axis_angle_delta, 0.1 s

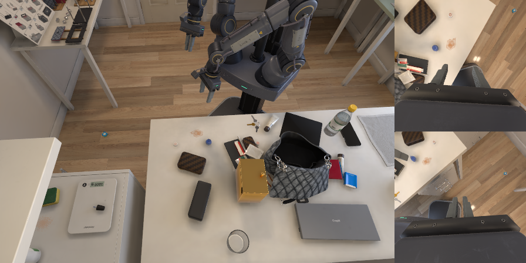R 302 -237 1028, 42 7 -90, 17 -99 0, 11. L 445 -2 969, 19 -7 -98, -38 -93 0, 60. Base. Camera 974 425 1746, -39 -35 -85, -66 75 -1

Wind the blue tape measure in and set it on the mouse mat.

right position: 0.0 0.1 0.0; rotation: -0.95 0.10 -0.31 0.1
left position: 0.0 0.1 0.0; rotation: -1.00 -0.05 0.07 0.1
base: 0.0 -1.7 -7.6
